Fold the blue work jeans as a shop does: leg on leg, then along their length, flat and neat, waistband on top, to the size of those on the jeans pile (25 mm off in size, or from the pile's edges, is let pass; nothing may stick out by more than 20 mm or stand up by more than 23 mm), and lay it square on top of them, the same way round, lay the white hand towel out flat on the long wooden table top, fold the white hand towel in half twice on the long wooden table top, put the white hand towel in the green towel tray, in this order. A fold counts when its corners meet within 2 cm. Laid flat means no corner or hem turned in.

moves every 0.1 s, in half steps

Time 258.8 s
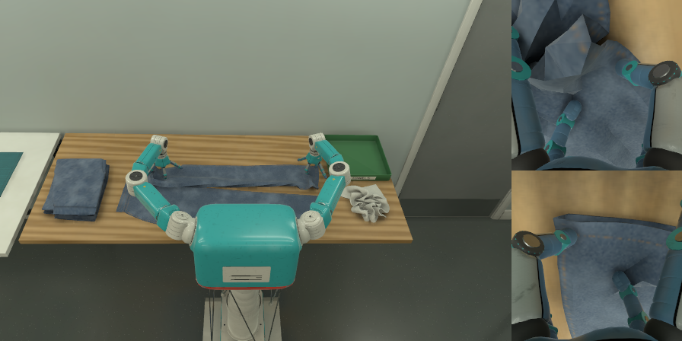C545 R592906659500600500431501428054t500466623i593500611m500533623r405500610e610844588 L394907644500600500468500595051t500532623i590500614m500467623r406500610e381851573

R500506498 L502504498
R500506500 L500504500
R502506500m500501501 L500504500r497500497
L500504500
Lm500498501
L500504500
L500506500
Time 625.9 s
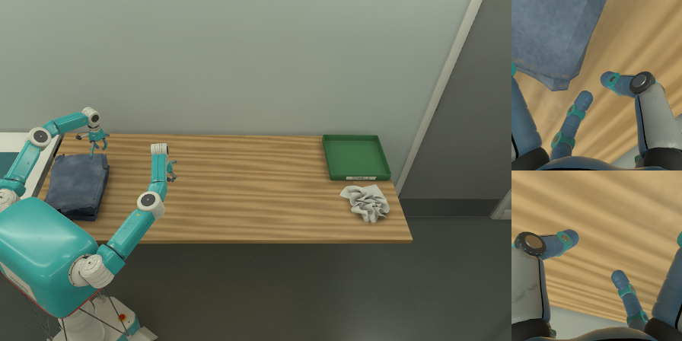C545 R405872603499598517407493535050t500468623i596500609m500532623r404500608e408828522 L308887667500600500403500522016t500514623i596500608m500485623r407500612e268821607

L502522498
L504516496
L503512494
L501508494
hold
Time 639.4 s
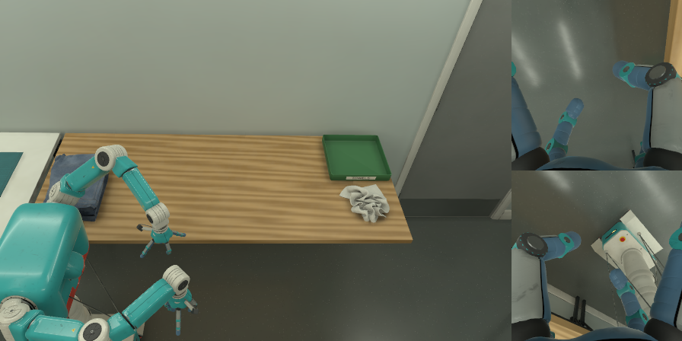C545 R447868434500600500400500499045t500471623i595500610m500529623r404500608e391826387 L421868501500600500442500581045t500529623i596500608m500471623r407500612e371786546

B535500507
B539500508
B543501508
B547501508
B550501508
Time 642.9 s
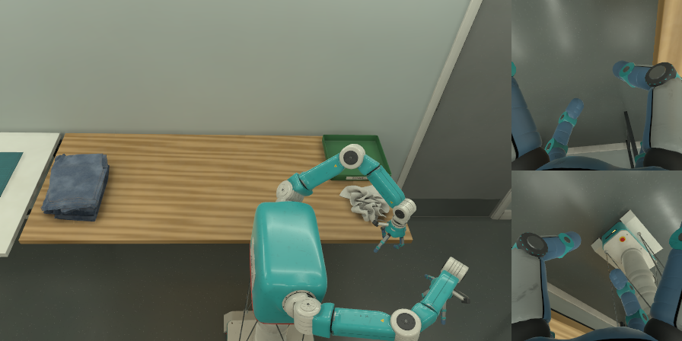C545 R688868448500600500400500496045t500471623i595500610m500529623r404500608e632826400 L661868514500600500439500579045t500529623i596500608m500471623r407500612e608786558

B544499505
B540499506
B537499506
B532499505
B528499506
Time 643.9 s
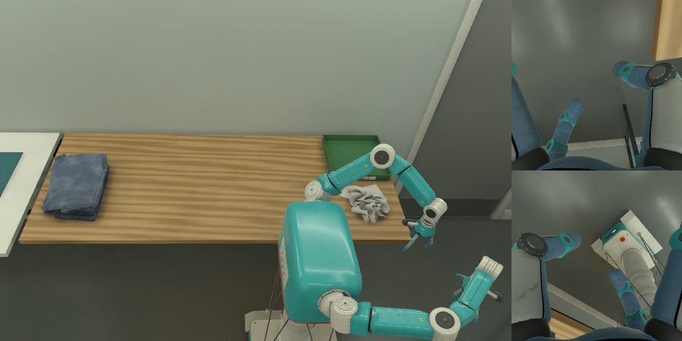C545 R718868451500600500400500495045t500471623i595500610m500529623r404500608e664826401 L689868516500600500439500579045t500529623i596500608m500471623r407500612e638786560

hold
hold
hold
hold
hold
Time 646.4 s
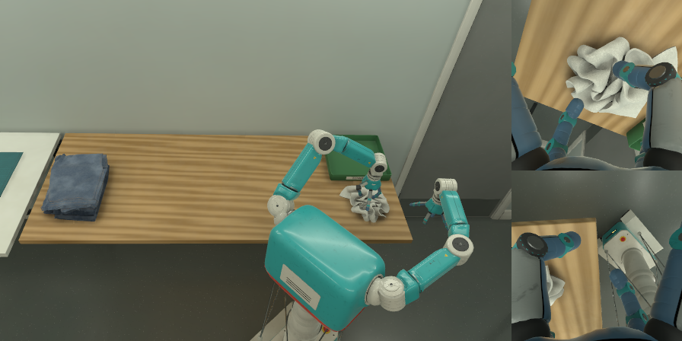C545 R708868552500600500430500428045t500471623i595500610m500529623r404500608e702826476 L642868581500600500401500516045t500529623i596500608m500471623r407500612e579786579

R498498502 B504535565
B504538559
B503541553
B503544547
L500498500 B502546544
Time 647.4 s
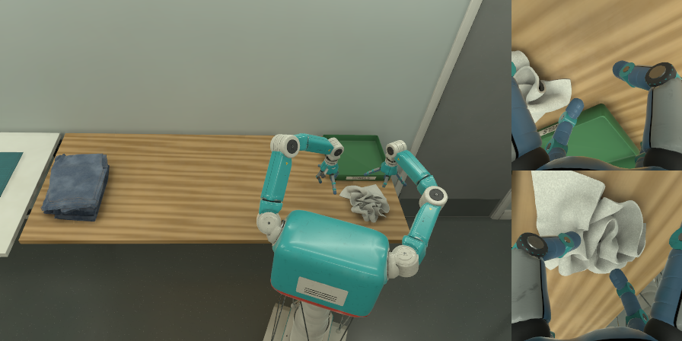C545 R671868605500600500468500405045t500471623i595500610m500529623r404500608e698826537 L599868602500600500404500471045t500529623i596500608m500471623r407500612e541786570

L502496496 B499559506
B498559507
B498560498
hold
hold
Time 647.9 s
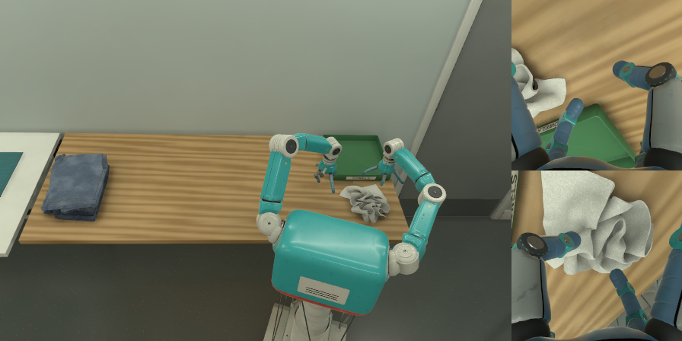C545 R671868606500600500469500405045t500471623i595500610m500529623r404500608e697826541 L599868603500600500405500470045t500529623i596500608m500471623r407500612e539786570

R499494494
R498496496
hold
hold
hold
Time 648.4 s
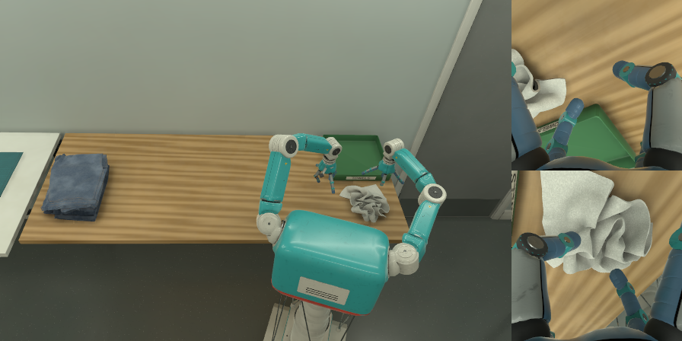C545 R669868607500600500470500404045t500471623i595500610m500529623r404500608e697826540 L598868603500600500405500469045t500529623i596500608m500471623r407500612e539786570

hold
hold
Rm500499500 Lt500499500m500502500 B500500500
Rt500504500m500495500 L500498500500504500500t500497499m500505498
R504498500 L504498500500510500500t500486495i497500503m500521492r498500499
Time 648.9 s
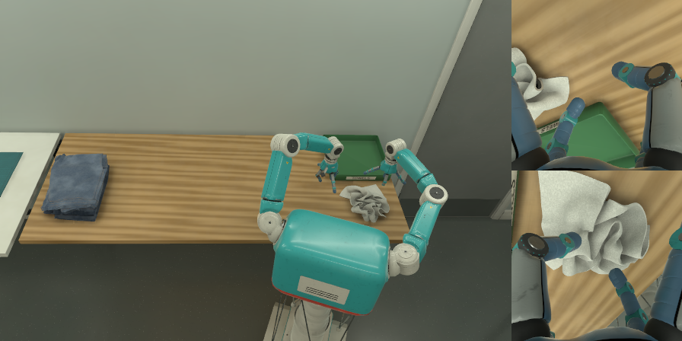C545 R671868607500600500470500405041t500473623i595500610m500527623r404500608e698826540 L599868604500600500404500472039t500527623i596500608m500474622r407500612e541786572

R497500506t500502500m500499500 L498498502500516500500t500498499i500500501m500504499r497500497
R498494500t500507498i501500499m500490496r502500502 L498494498500522500500t500488495i497500503m500517493r499500499
R508498499502500500500t500502500m500499500r500500501 L510496501500530500500t500503503i501500499m500492504r497500498
R512504501t500505498m500492497r502500501 L517500506500534500500t500496500i500500499m500505499r501500500
R510504503t500498501i502500498m500503502r500500499 L515502507500536500500t500506503i502500498m500490504r499500499
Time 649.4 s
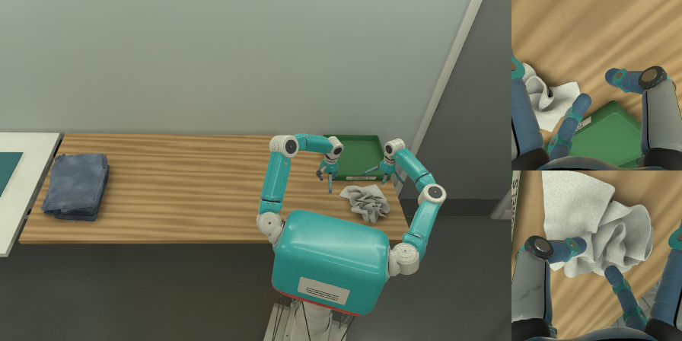C545 R671869608500600501471501404028t500478622i594500610m500520621r406500610e698826541 L600869604500600499400500496022t500520621i594500611m500484621r406500611e540789572

R510500501502502500500r498500498 L514500503502538500500i503500498r498500498
R510500501r497500497 L514498503502538500500i502500498r497500497
R508502503i503500497 L515500505500538500500i502500498m500496501r497500497
R507506505r497500497 L515502507500536500500r497500497
R505504506m500501500 L515502507500536500500
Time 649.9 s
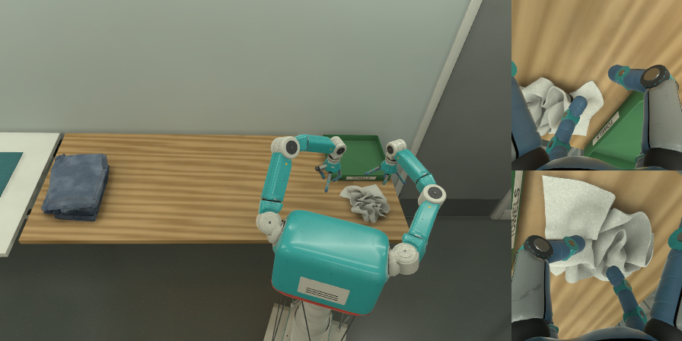C545 R673871609500600501470501405034t500476623i594500610m500523623r407500611e698827541 L604869606500600500405500531034t500524623i596500609m500476623r406500611e542793575

R507504505 L515502505500536500500
R505504506502502498500i502500498 L515502505500536500500
R505506506 L515502507500536500500
R503504506 L515504507500536500500
R503506506i503500497 L515504507500536500500
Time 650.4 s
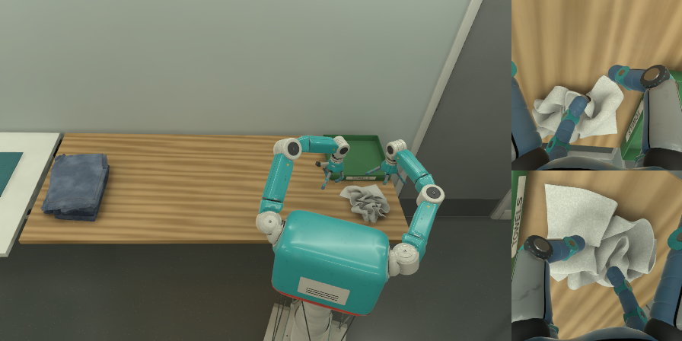C545 R675872611501600502469502405035t500476623i594500611m500524623r407500611e697828541 L608871608500600500421500561034t500524623i596500609m500476623r406500611e545798578

R503506508502500500500 L517504506500538500500
R503506508 L517504506500538500500
R503506506 L517504506500536500500
R501506506 L515504507502536500500
R501506508 L515504507502536500500
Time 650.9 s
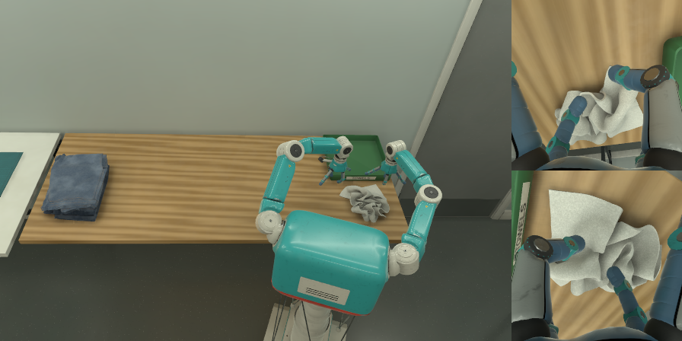C545 R675875614501600503469503405035t500476623i594500610m500524623r407500611e695830543 L613873610500600500447500585034t500524623i596500609m500476623r406500611e548803580

R499506508502500500500 L517504506500536500500
R499506508 L519506506500536500500
R499508508 L517506506500536500500
R499508508 L517508506500536500500
R499508510 L517510508500538498500
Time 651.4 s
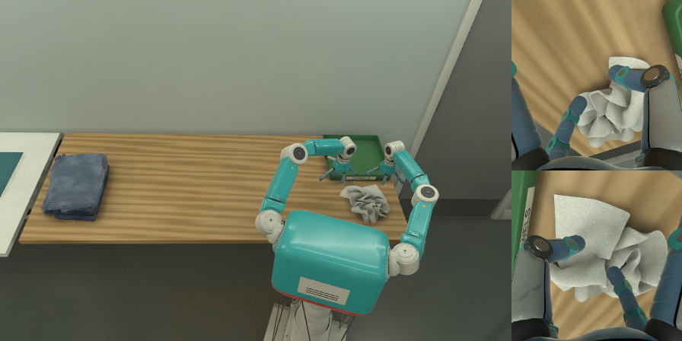C545 R675878617501600503469503405035t500476623i594500610m500524623r407500611e693831544 L618875612500600500478500598034t500524623i596500609m500476623r406500611e553809581

R499508510 L519512508500538500500
R499510510 L519512510500536500500
R497512510 L519514508500536500500
R497512512 L519514508500536500500
R497512512 L519516508502536500500
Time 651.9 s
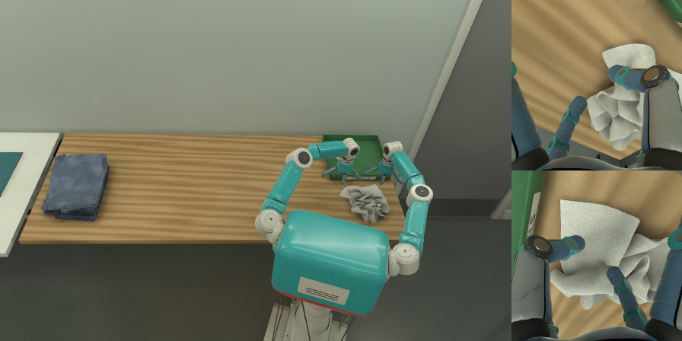C545 R675881620501600503468503405035t500476623i594500610m500524623r407500611e688833547 L623879615500600499509501600034t500524623i596500609m500476623r406500611e559816581

R497512514 L521516510502536500500
R495512515 L521518510500536500500
R495512515 L519520510500538500500
R495512515 L519518510500538498500
R495512515 L521518510500536498500
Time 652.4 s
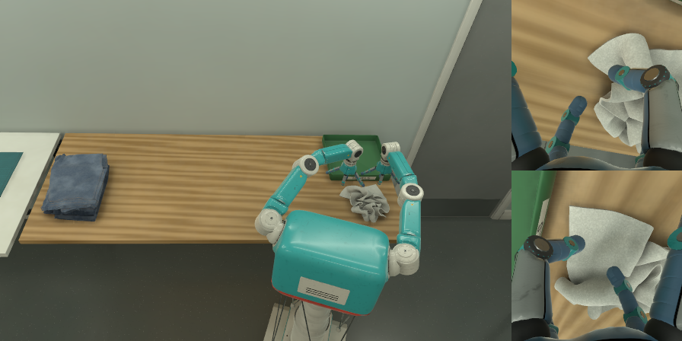C545 R674886624501600503468503405035t500476623i594500610m500524623r407500611e680836550 L629885618500600499546500589034t500524623i596500609m500476623r406500611e567825579

R495512513 L521518508500532500500
R495510511 L517516506500528500500
R497506508 L511510505502520500500
R496502504 L504504502502510500500
hold
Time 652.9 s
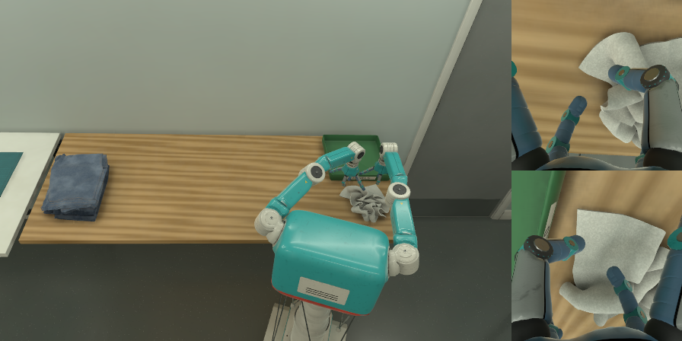C545 R673889627501600503468503405035t500476623i594500610m500524623r407500611e667838553 L632889620500600500562500579034t500524623i596500609m500476623r406500611e575833575

Le500514500
Le498516502
Re504500500 L498498500500500500500e500520502
R498498498e510500499 L500500500500504500500e508526495
R498502498e514500497 L502502500500506500500
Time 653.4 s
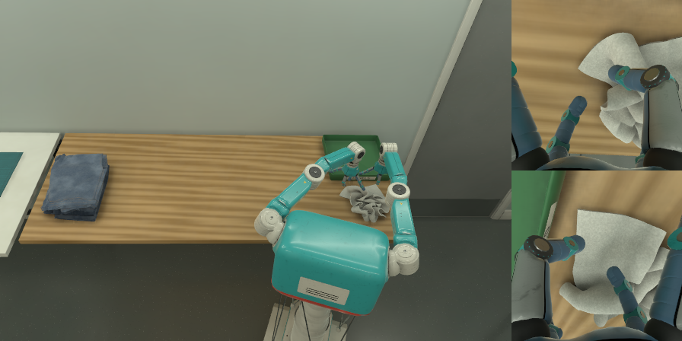C545 R673889627501600503468503405035t500476623i594500610m500524623r407500611e667838553 L633889620500600500563500577034t500524623i596500609m500476623r406500611e576836575

Re508500497
hold
hold
hold
hold
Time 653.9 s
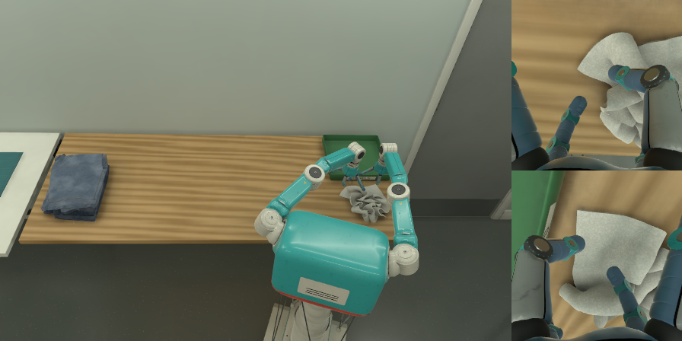C545 R673890627501600503468503405035t500476623i594500610m500524623r407500611e668838553 L633889620500600500564500577034t500524623i596500609m500476623r406500611e576836575

hold
hold
hold
hold
hold
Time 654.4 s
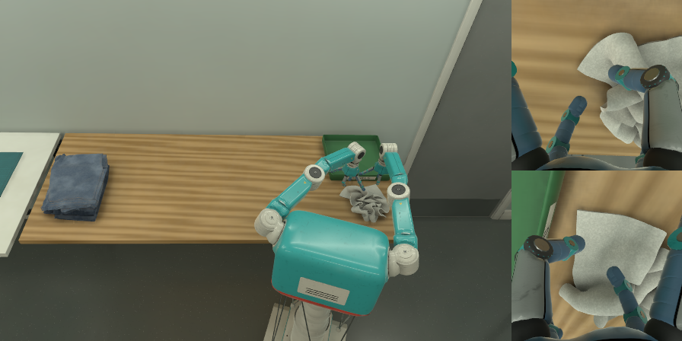C545 R673890627501600503468503405035t500476623i594500610m500524623r407500611e668838553 L633889620500600500564500577034t500524623i596500609m500476623r406500611e576836575

B502500500
B511500500
B522500500
B527500497
B520500493
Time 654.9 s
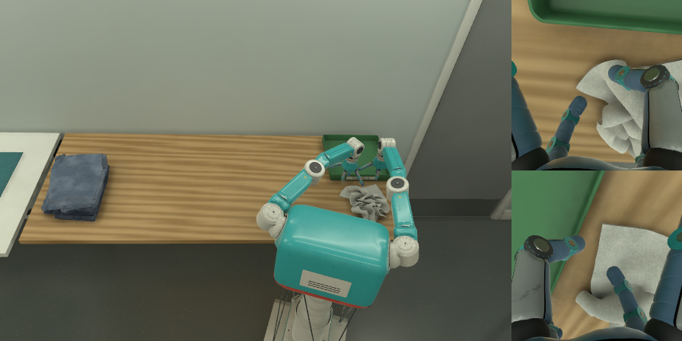C545 R674890636501600503470503405035t500476623i594500610m500524623r407500611e670838561 L633890629500600500563500578034t500524623i596500609m500476623r406500611e577836582

hold
hold
hold
hold
hold
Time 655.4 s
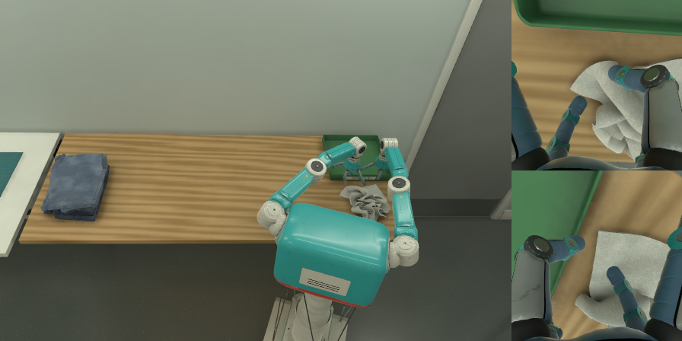C545 R677890637501600503468503405035t500476623i594500610m500524623r407500611e671838562 L636890630500600500564500577034t500524623i596500609m500476623r406500611e579836584

hold
hold
hold
hold
hold
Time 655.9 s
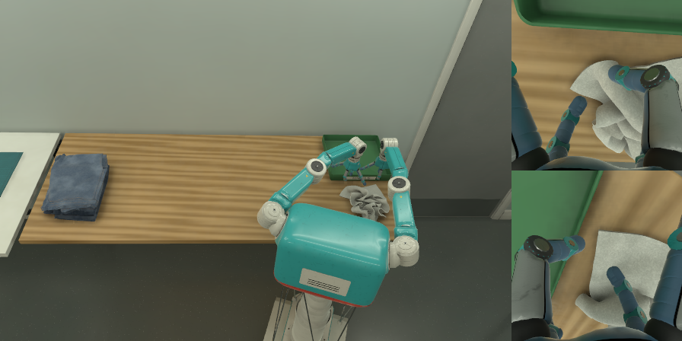C545 R676890636501600503468503405035t500476623i594500610m500524623r407500611e671838562 L636889630500600500564500577034t500524623i596500609m500476623r406500611e579836584

R497496492 L497496492 B500500500
R495498486 L497496486
R492500479498500500500 L496498480
R487500471 L493500473
R487500467498500502500 L491502467
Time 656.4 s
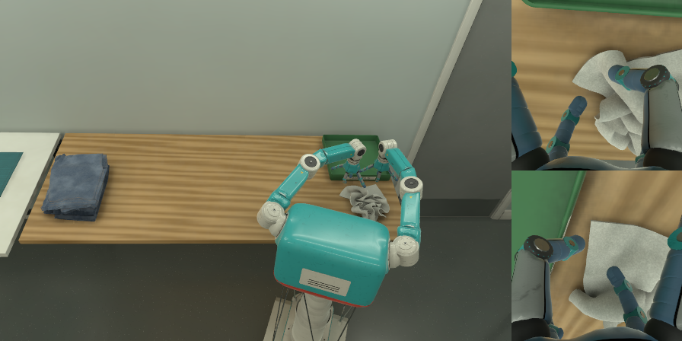C545 R674890632501600503468503405035t500476623i594500610m500524623r407500611e683835559 L634890625500600500564500577034t500524623i596500609m500476623r406500611e572834589

R486504465496500502500 L490504465500502500500
R487506473 L493506471
R490508481498500500500 L494508481
R497510488498500500500 L499512490
R499514494 L500514496
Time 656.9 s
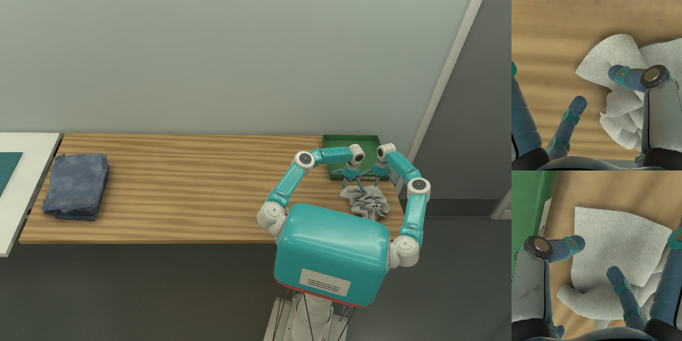C545 R672892627500600500468501405035t500476623i594500610m500524623r407500611e690834556 L633892620500600500565500576034t500524623i596500609m500476623r406500611e566833593

R500520498 L500520498
R500524498 L500524498
R500526498 L500528498
R500528498 L500528498
R500528498 L498526498
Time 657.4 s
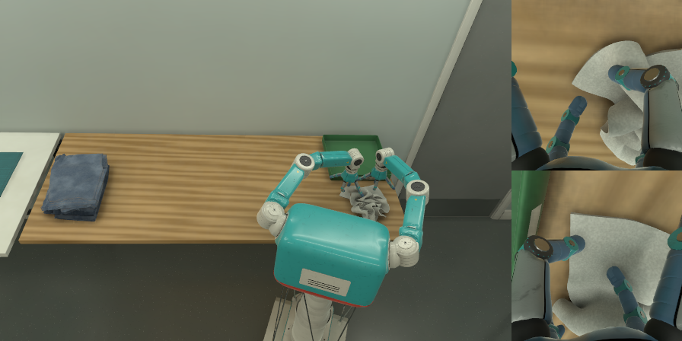C545 R672900627500600500468500405035t500476623i594500610m500524623r407500611e690838557 L633900619500600500565500576034t500524623i596500609m500476623r406500611e566837593

R500522498 L500522498
R500514500 L500514498
R500508498 L500508498
R500504498
L500500498
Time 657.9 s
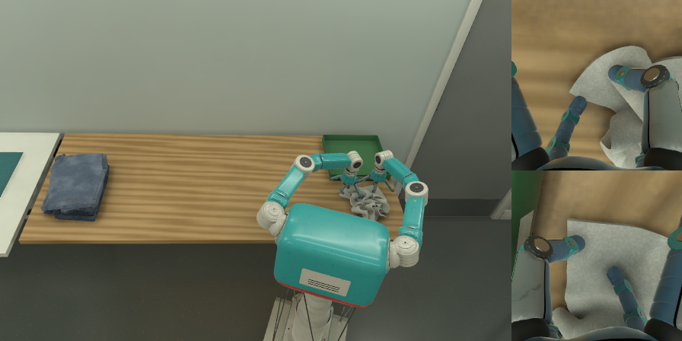C545 R672904627500600500468500405035t500476623i594500610m500524623r407500611e690840557 L633904619500600500565500576034t500524623i596500609m500476623r406500611e567839593

hold
R498496498
hold
hold
hold
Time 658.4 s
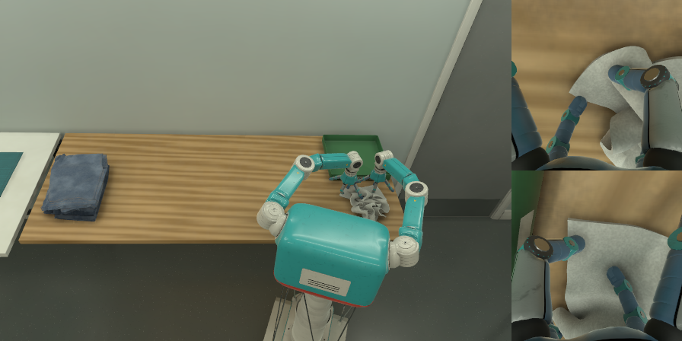C545 R672904627500600500468500405035t500476623i594500610m500524623r407500611e690840557 L633904619500600500565500576034t500524623i596500609m500476623r406500611e567839593

R498494498
hold
hold
hold
R500500498 L500498498
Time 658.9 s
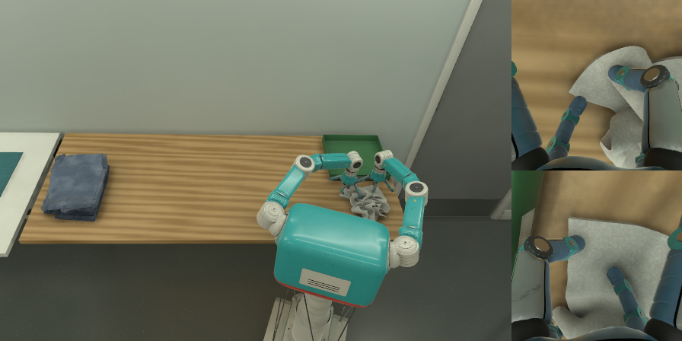C545 R672904627500600500468500405035t500476623i594500610m500524623r407500611e690840557 L633904619500600500565500576034t500524623i596500609m500476623r406500611e567839593

R500502498 L500500498
R500504498 L500504498
R500504498 L500504498
R500504498 L498504498
R500504498 L498504500
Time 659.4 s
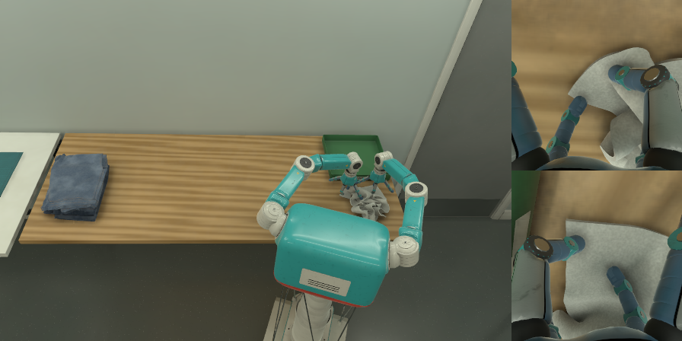C545 R672906627500600500468500405035t500476623i594500610m500524623r407500611e690841557 L633906619500600500565500576034t500524623i596500609m500476623r406500610e567840593

R500504498 L500504500
R500504498 L500504498
R500504498 L500504498r496500497
L500504500r496500496
L500504500r497500497
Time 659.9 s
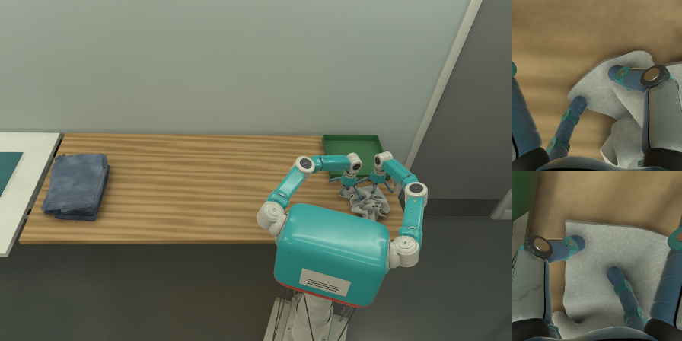C545 R672906627500600500468500405035t500476623i594500610m500524623r407500611e690841557 L633907619500600500565500576034t500524623i596500609m500476623r403500608e567841593

R500504498 L500504498r499500499
L498504498t500501501
hold
R500506500t500500501 L500504500r501500501
hold
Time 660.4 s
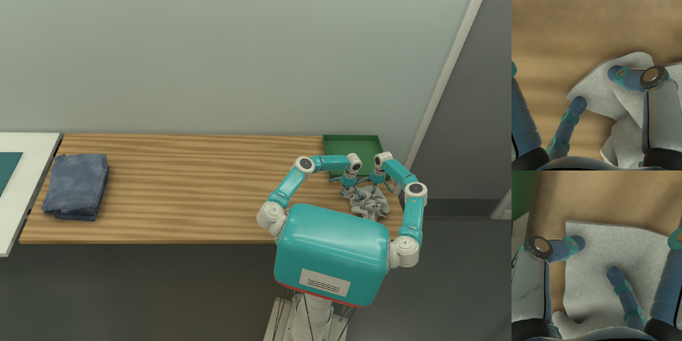C545 R672906627500600500468500405035t500476623i594500610m500524623r407500611e690842557 L633907619501600500565500576034t500523623i596500609m500476623r403500607e567841593

Lm500500501r501500501
Lr501500501
R500504498 Lt500502501
Lr501500501
hold
